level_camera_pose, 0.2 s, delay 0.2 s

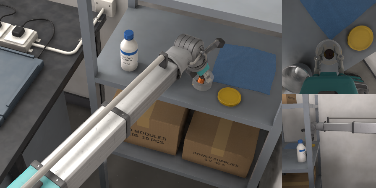R 216 1008 946, 37 89 27, 59 1 -81, 25. Camera 1045, 1 76 65, 100 -1 0
R554752487537589527559501419025

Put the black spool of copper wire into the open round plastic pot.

R554753487533591524559500419019
